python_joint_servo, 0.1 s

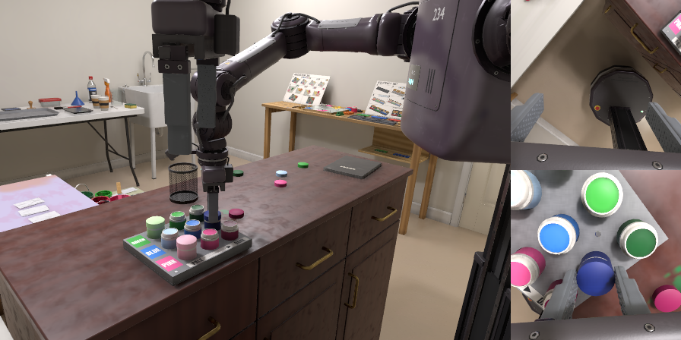R joints 90 28 -113 86 -67 2 134, 507 -138 59, 0 1 -100, 26 -97 -1, 39. L joints -31 138 44 110 -76 38 146, 450 245 342, 0 0 -100, 0 -100 0, 110. Torso joints 842. Base. Camera 355 632 429, 7 -95 -32, -100 -8 3
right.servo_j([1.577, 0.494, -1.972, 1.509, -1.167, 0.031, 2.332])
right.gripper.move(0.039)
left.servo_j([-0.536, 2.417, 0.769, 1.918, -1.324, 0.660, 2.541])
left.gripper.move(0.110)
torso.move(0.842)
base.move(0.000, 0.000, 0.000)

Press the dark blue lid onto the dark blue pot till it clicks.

right.servo_j([1.562, 0.491, -1.977, 1.494, -1.153, 0.026, 2.321])
right.gripper.move(0.030)
left.servo_j([-0.541, 2.422, 0.768, 1.910, -1.322, 0.662, 2.538])
